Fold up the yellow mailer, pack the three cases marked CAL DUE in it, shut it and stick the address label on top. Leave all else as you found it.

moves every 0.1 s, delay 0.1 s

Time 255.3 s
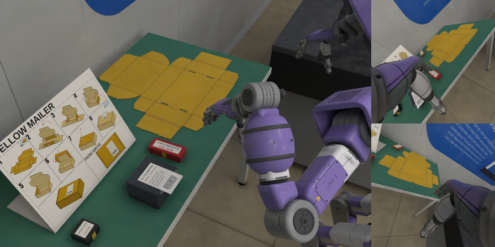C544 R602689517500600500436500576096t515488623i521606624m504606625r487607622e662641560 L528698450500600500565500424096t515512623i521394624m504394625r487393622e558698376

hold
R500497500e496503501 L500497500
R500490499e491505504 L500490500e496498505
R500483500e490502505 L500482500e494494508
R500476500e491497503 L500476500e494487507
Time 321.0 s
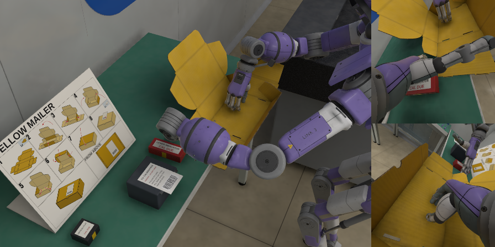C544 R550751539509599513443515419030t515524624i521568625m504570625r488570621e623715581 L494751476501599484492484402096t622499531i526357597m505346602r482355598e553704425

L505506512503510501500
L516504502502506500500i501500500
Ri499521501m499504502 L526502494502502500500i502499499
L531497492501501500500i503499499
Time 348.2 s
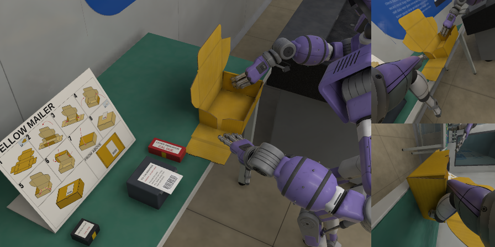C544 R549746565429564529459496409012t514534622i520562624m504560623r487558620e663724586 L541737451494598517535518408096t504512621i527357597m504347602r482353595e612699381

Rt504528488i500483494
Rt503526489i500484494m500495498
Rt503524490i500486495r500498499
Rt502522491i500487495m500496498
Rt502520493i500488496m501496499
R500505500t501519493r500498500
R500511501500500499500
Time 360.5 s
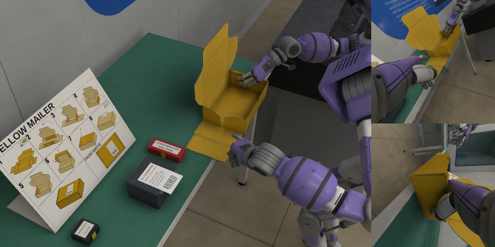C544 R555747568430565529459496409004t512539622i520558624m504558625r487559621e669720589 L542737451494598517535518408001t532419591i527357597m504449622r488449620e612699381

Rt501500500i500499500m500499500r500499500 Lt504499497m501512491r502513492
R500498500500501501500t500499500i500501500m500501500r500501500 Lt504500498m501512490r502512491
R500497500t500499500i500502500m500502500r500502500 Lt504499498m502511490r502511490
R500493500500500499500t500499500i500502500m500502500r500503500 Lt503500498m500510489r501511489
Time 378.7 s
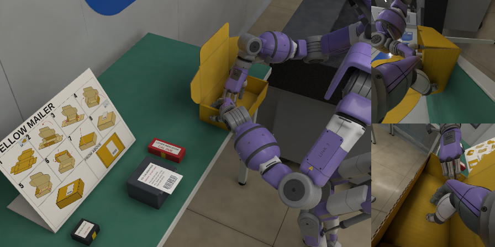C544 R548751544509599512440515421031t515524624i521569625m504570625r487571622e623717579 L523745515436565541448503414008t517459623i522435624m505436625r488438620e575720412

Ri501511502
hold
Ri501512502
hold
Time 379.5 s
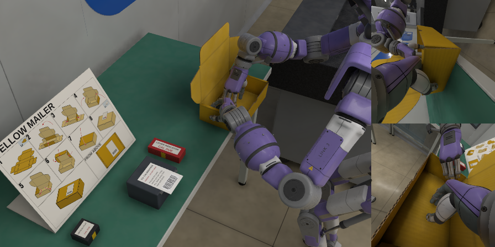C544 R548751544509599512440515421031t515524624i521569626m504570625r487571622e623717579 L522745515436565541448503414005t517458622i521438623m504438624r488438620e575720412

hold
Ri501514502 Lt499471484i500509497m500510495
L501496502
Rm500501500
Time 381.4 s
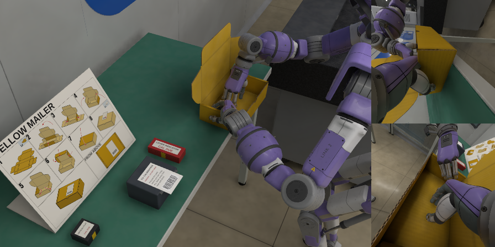C544 R548751544509599512440515421032t515524624i521570625m504571625r487571622e623717579 L523747515435564541449504414003t510457622i520439623m505438625r488436621e576720412

L500508502
L500505502
hold
hold
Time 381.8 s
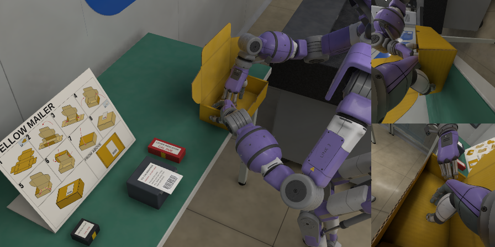C544 R548751544509599512440515421032t515524624i521570625m504571625r487571622e623717579 L523747515435564541449504414004t510457622i520439623m505438625r488436621e576720412

Ri502516501 L499501501500500500500
hold
hold
Ri502516502 Lt508470484i500513495r500504499
L499501500
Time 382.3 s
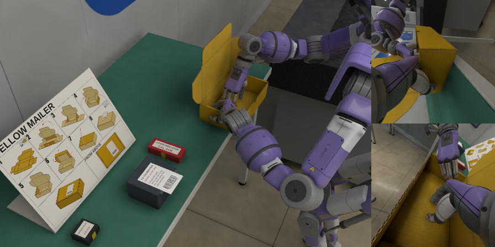C544 R548751544509599512440515421032t515524624i521570625m504571625r487571622e623717579 L523747515435564541449503414004t511456622i520438624m505438625r488436621e576720412

hold
Ri501516502
hold
Lt506472485i499513495
L500502502t503486494i499506498m500506498r500502499
L500504503t501500500i501500500m500500501r500499500
Ri501516501 L500505503t500501500i500499500m500499500
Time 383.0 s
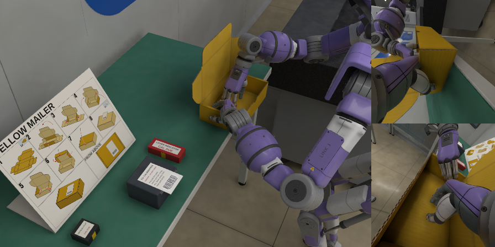C544 R548751544509599512440515421032t515524624i521570626m504571625r487571622e623717579 L523747515435564541449503414004t511457622i521438624m505437626r488436621e576720412

Lt501501500i500498500m500498500r500498500
Lt501500499i500497500m500497499r500497500
Lt501501499i500496500m500496499r500496500
Lt502513501i500491501m500493500r500493500
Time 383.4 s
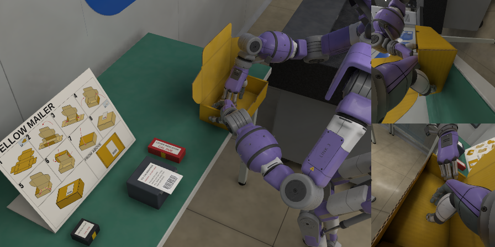C544 R548751544509599512440515421032t515524624i521570625m504571625r487571622e623717579 L523747515435564541449504414010t511461623i521436624m505435626r488434621e576720412

Lt504517501m499496500r500496500
Lt504514501i500496501r500499500
Lt502505501i500500501
Li500502501
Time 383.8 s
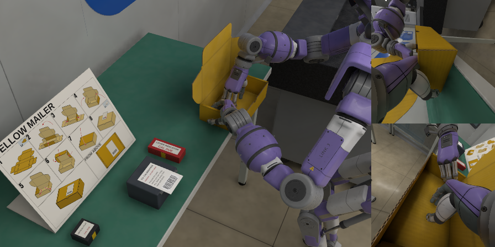C544 R548751544509599512440515421032t515524624i521570625m504571625r487571622e623717579 L523747516435564541449504414032t514476624i521428625m504430625r488429621e576720412

Li500503500
L499501500
hold
L499500500
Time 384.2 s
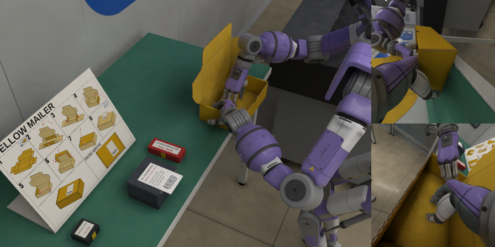C544 R548751544509599512440515421032t515524624i521570625m504571625r487571622e623717579 L523747516435564541449504414031t515476625i521431625m504430625r488430621e576720412

L500499500
R502508501501501499500 L500495500498500498500
R502505502501502500500 L500489500496500495500
R501499503499504501500 L500480501494500492500
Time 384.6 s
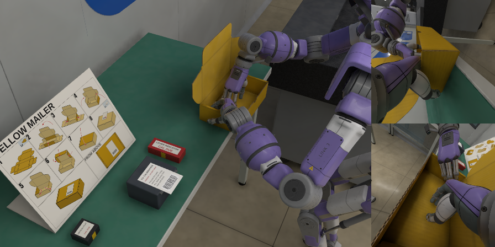C544 R548751544509599512439515422032t515524624i521572625m504571625r487571622e624717579 L523745516437566540449503414030t515476625i521431625m504430625r488430621e575720413

R500493503497506502500 L500472501492499489500
R500489505496508503500i500506500 L501468501491499487500
R500487506496509505500i499490499 L502469502491499486500
R500490506496509507500i499486499 L503476504493497486500
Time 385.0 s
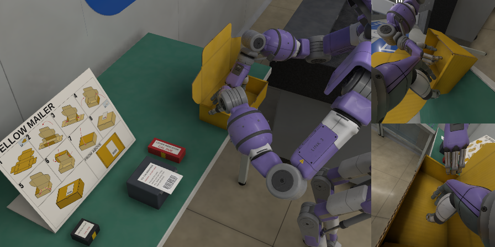C544 R548748546506600506431509428039t515524624i522585627m504571625r487571622e627718581 L524734515448580530450501413030t515476625i521431625m504430625r488430621e566715417

R500494505495509507500i499488499 L503485506496495485500
R500498505495508507500 L504494508500493484500
R500500505495508508500 L505499509502491485500
R501501505495508509500 L505502509503490485500
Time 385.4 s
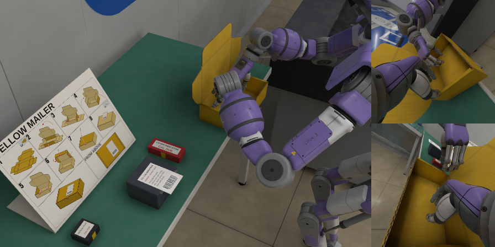C544 R548745548495600499423496437032t515523624i521571626m504571625r487571622e633721582 L527729518466591524459508409030t515476625i521431625m504430625r488430621e559713424

R501501504495508509500i500499500 L506502510503491485500
R500501504495508508500 L506503509503491486500
R500500505495508508500 L505503509503490486500
R500501504495508508500 L505505510504490486500
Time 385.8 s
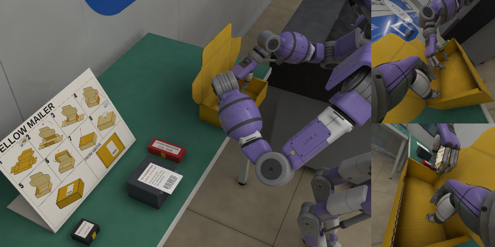C544 R547745550482598492417481448032t515523624i521570626m504571625r487571622e642725581 L530730522484596524476520405030t515476625i521431625m504430625r488430621e560716428

R500501504495508508500 L505507510505490487500
R499500504495508508500 L504510509507489489500
R499500504496508508500 L503515508508488492500
R499501504496508508500 L502521508509487495500
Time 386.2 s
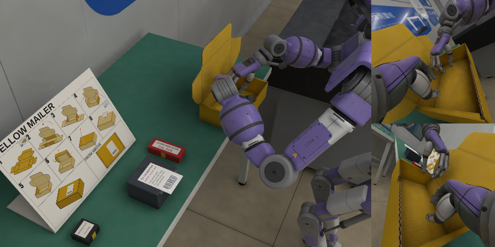C544 R546745551469594488414467461032t515523624i521570626m504571625r487571622e650729578 L532733527497595531496531405030t515476625i521431625m504430625r488430621e564720430

R499501504495507508500 L501525508511487499500
R499500504496507507500 L500523507510489501500
R500500503497506505500 L501518505508491501500
R495501503498504504500 L497511504505493501500
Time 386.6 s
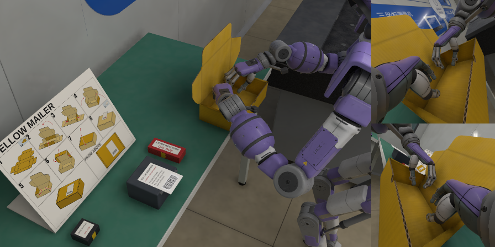C544 R546745553457589487415455473032t515523624i521570626m504571625r487571622e657732574 L532743531493590544514544411030t515476625i521431625m504430625r488430621e575728429

R488502505499503503500 L491506506503495501500
R481502508500503502500 L483503510502494501500e501505515
R475502511500504502500 L478502514502493501500e500506520
R473502513499505503500 L475502515503492501500
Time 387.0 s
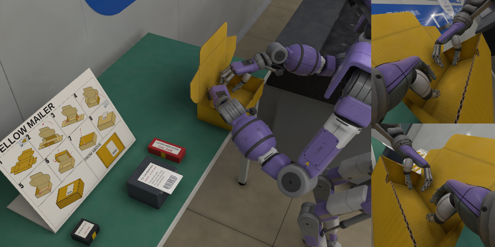C544 R539745556453587488416451478032t515523624i521570626m504571625r487571622e654733572 L527745534488587547521549415030t515476625i521431625m504430625r488430621e579731432

R472502512499505504500 L475502515503491501500
R472502512500505504500 L475501516503491502500
R472502512500505503500 L475502516503491502500
R475501511499504503500 L478502514503492501500
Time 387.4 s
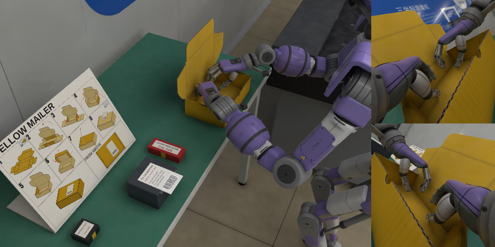C544 R526746561447584490417446484032t515523624i521570626m504571625r487571622e645733570 L515746541480585549531553421030t515476625i521431625m504430625r488430621e578733442

R481501509500503502500 L483501510502494501500
R491498506500502500500 L491497503
R502492503500501498500 L499492495498498499500
R512483501501501495500 L506483489495499498500
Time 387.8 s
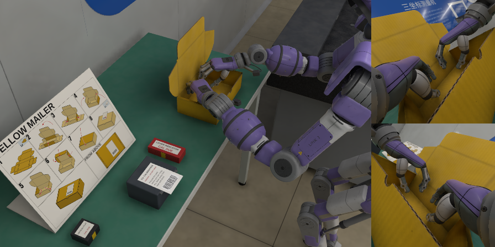C544 R520746565446584492417446488032t515523624i521570626m504571625r487571622e638731569 L509745544476584549536555425030t515476625i521431625m504430625r488430621e577733448

R519475500502501491500 L511475484492499496500
R522471500501502489500 L512471482490499495500
R522470499501502488500 L513469483489498495500
R517475498501502490500 L512475487491498495500
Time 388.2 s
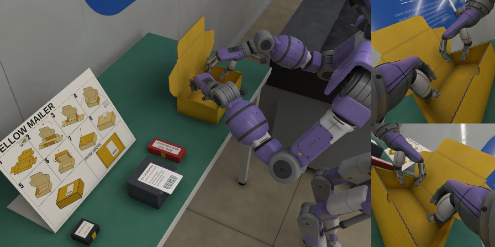C544 R529735565457590494410457489032t515524624i521570626m504571625r487571622e639731571 L514735537480590538541543420030t515476625i521431625m504430625r488430621e575732446

R512482498501501493500 L508482492493499496500
R506490499501500496500 L504490496
R502496500500500498500
L501500499
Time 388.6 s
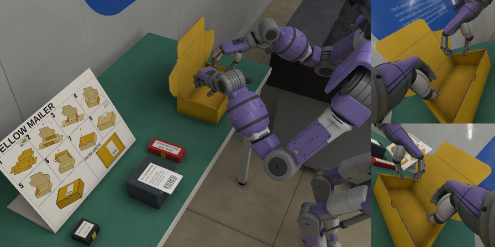C544 R533728564466594496407465490032t515524624i521570626m504571625r487571622e637728574 L517728533484594531544535417030t515476625i521431625m504430625r488430621e571729446

hold
Li500499500
R503500503 L499498497499501500500t500506500i500494500m500494500r500494500
R509500508500500499500 L498495491498504500500t500512500i500488500m500489500r500488500
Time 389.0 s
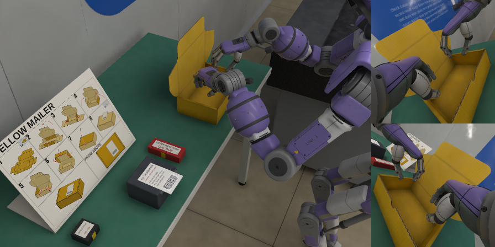C544 R534728564466594496407466490032t515524624i521570626m504571625r487571622e636728574 L517728533484594530544534417031t515476625i521430625m504430625r488430621e571729446

R518500515501499497500 L496491482497508500500t500516500i500484500m500484500r500486501e489491489
R525500521501499497500 L494487474496512500500t500518500i500483500m500483500r500484500
R531500527500499497500e526496515 L492485469494514500500t500518500i500483500m500483500r500484500
R535501530500498495500e529494517 L492485467493515499500r500487500
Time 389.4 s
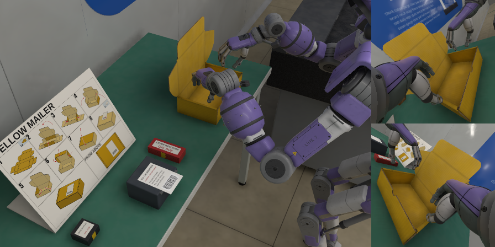C544 R543728572469595497406469489032t515524624i521570626m504571625r487571622e642727579 L515723524487595527531530410069t515495625i521411625m504411625r488412622e566725441

R536501531501498495500 L493488470494516499500r500493500
R536500532501498495500 L494494474494516499500
R536500532500498496500 L495500477494516500500
R536500532500499496500 L496504480494516500500
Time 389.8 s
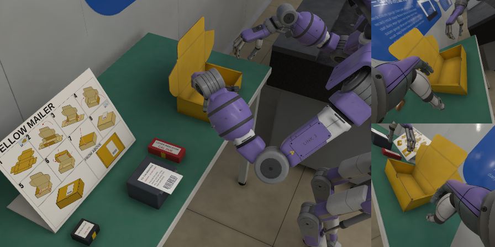C544 R559728586476597497404475486032t515524624i521570626m504571625r487571622e656723587 L513720511494598520509521403087t515504625i521403625m504403625r488402622e559716433

R537500532501499495500 L497507481493516500500
R536500531501499495500e527487509 L497509481493516499500
R535501532500499495500e525488507 L498510480494516499500
R535501532500498495500e525486507 L498512478494516500500
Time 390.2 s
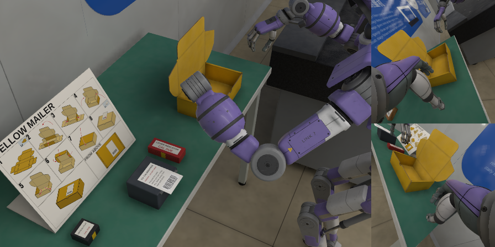C544 R575728600482598497403481484032t515524624i521570626m504571625r487571622e670718592 L512723502498599512484512402087t515504625i521403625m504403625r488402622e555711431

R535501531501498495500e523486506 L499515477493516500500
R532501527501499496500 L499515477494515500500
R526501523500499496500 L499513479494513500500
R518501515500499497500 L500509485496509500500
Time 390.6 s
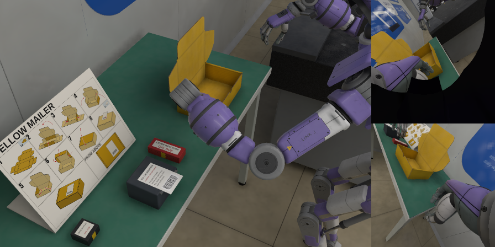C544 R590728613487599498403487481032t515524624i521570626m504571625r487571622e681712594 L511729491500600503461503408087t515504625i521403625m504403625r488402622e553708429

R510500509 L500506491497505500500e498495496
R504500503 L500502496499502500500
hold
hold
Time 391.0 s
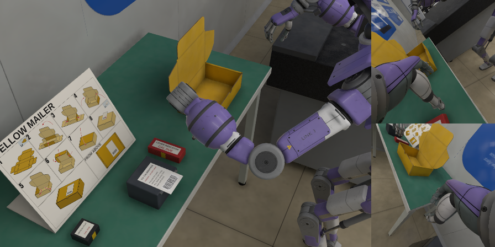C544 R594728616489599498402489481032t515524624i521570626m504571625r487571622e683710595 L511731488500600500455500411087t515504625i521403625m504403625r488402622e553706427

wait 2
R499499500 L500499501
R499493500e504487504 L499493501e500493501
R500484501501500500500e509472506 L499484501e501484501
R500478501501500501500e509465505 L500478500500500501500e502477501
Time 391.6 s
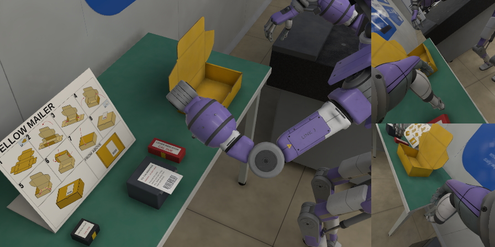C544 R594726616490599498402489481032t515524624i521570626m504571625r487571622e684708596 L511729488500600500455500411087t515504625i521403625m504403625r488402622e553705428

R500481500e507467503 L501481500e503478502
R501490500e506475503 L500490500e503485502
R501498500499500499500e504485503 L500498499500500499500
L501502499
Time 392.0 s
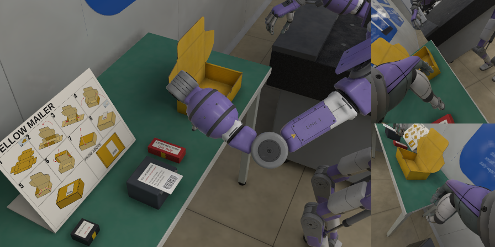C544 R594719617489599498402489481032t515524624i521570626m504571625r487571622e687694598 L511722488499600500455500411087t515504625i521403625m504403625r488402622e554696428

L500500500
hold
hold
hold
B504504500
